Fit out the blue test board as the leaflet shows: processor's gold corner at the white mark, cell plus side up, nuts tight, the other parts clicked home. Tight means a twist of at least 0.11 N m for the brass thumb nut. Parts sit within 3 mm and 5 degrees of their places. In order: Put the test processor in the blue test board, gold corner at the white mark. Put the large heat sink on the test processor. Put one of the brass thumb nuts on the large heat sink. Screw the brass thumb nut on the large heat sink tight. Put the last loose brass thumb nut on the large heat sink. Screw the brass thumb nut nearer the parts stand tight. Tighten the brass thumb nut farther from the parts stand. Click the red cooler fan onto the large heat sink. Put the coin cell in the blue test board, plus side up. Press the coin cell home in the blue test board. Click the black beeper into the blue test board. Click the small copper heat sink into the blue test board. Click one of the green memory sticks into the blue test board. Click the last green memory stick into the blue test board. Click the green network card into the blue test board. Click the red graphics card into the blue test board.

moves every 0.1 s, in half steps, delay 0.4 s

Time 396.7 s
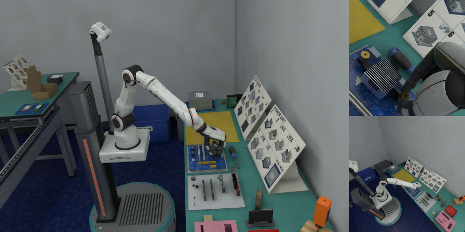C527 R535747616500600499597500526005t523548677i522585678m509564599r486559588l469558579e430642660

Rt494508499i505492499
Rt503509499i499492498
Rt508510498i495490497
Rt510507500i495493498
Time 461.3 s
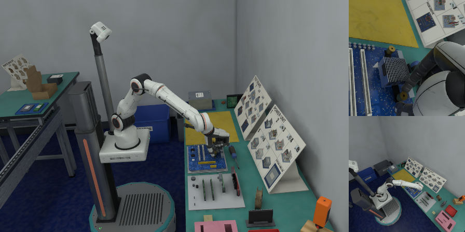C527 R536747615502600499561500579009t521544676i522587678m509562605r486557594l469556584e441652650

Ri499505501
Ri499506501
hold
R497500507i499507501
Ri499507502
Ri499508502
Rt500503500i500501501
R499498506t500504501i500497501
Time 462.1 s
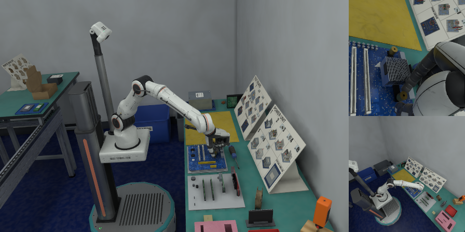C527 R536747615502600500557499582009t521544676i522587677m509562606r486557594l469556584e443654648

R499498504i500496500
Rt500504500i501495500
Rt500506500
Rt500503499i500498499
Rt501507498i501494498m500500498r500501498l501500498
Rt501511496i501490496m500499495r500500496l501501496
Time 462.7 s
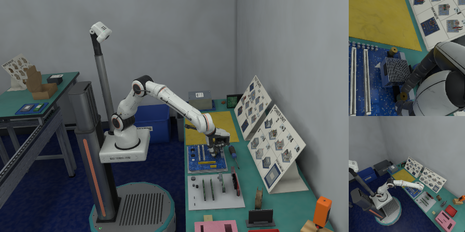C527 R536747616502600500557499582005t521547677i522584678m509562606r486557594l469556584e443654648

R498498500t501512496i502489496r500500496
Ri502488497m500500495r500500496l501501496
Ri502489497m500500495r500500496l501501497
Rr500501496l500501497
Rm500500496r500501496l500501497
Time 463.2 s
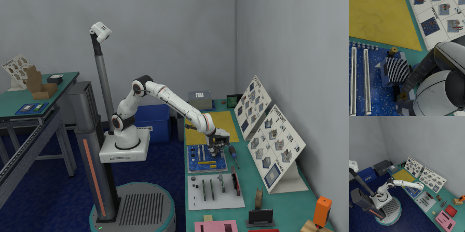C527 R536747616502600500557499582002t521550677i522583678m509562603r486557592l470556582e443654648

Rm500500496r500501496l500501497
hold
Rm500500496r499501496l500501497
hold
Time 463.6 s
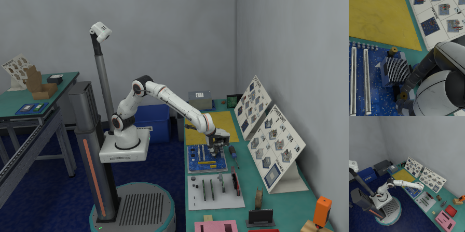C527 R536747615502600500557499582001t521550676i523583678m509562597r486557587l470558578e443654648

Rm500501497r500502498
hold
Rm500502498r500502499
hold
